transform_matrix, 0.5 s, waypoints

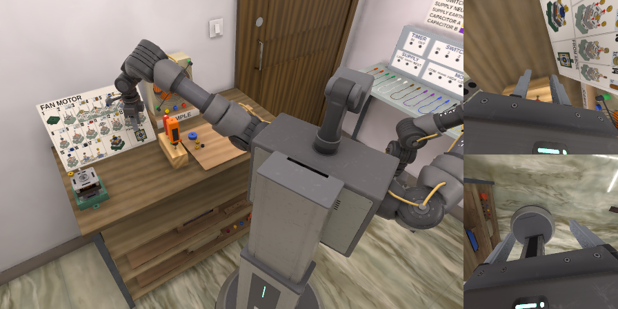R 342 -180 914, 0 0 -100, 0 -100 0, 110. L 22 795 980, 0 0 -100, 80 60 0, 38. Base. Camera -587 -133 1762, 61 42 -67, 58 -81 2
right matrix: 1.000 0.000 0.002 0.342 0.000 -1.000 0.002 -0.180 0.002 -0.002 -1.000 0.914; gripper: 0.110
left matrix: -0.604 0.797 -0.002 0.022 0.797 0.604 0.005 0.795 0.005 0.001 -1.000 0.980; gripper: 0.038
base: 0.000 0.000 0.000

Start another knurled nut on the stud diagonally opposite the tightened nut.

right matrix: 1.000 0.000 0.001 0.342 0.000 -1.000 0.003 -0.180 0.001 -0.003 -1.000 0.914
left matrix: -0.859 0.512 0.005 0.219 0.512 0.859 -0.002 0.755 -0.005 0.001 -1.000 0.958
